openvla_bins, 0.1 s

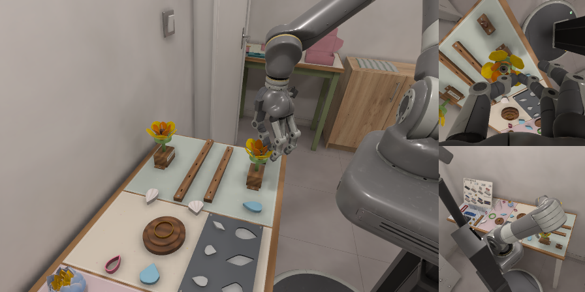R 144 -14 789, -5 82 56, 60 47 -64, 0, tips 0 1 170, 30 60 178, 0 20 177, -30 60 178. Camera 602, 5 -82 -57

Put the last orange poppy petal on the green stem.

128 129 129 128 128 128 0 128 128 128 128 128 128 128 128 128 128 128 128
